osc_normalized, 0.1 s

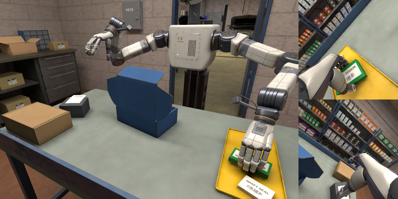R 595 -265 313, 38 3 -93, 92 9 38, 96, tips 15 -12 123, 21 105 124, 4 106 126, -12 107 122, -28 105 102. L 626 445 26, 0 3 -100, -99 16 1, 60, tips 16 -7 124, 21 -82 125, 4 -82 125, -13 -82 122, -28 -78 109. Base. Camera 1185 427 450, -76 -52 -40, -56 83 -1

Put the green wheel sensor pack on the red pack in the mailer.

[0.000, 0.000, 0.000, 0.000, 0.000, 0.000, -1.00, 0.000, 0.000, 0.000, 0.000, 0.000, 0.000, 0.000, 0.000, 0.000, 0.000, 0.000, 0.000, 0.000, 0.000, 0.000, -0.017, -0.052, 0.122, 0.000, 0.000, 0.000, 0.06, 0.000, 0.000, 0.000, 0.000, 0.000, 0.000, 0.000, 0.000, 0.000, 0.000, 0.000, 0.000, 0.000, 0.000, 0.000, 0.000, 0.000, 0.000]
